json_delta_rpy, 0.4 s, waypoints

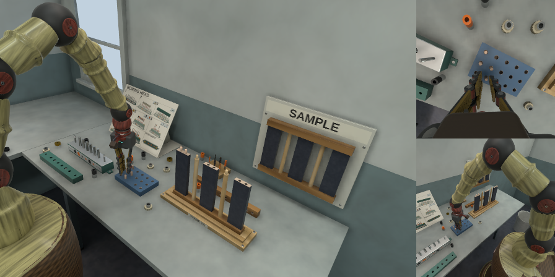R 553 37 72, 0 0 -100, 29 -96 0, 18. Base. Camera -219 -688 812, 80 35 -48, 44 -89 9

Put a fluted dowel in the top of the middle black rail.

{"arm": {"position": {"x": -0.1, "y": -1.3, "z": -23.8}, "rotation": {"roll": 0.1, "pitch": 0.0, "yaw": 0.0}}}
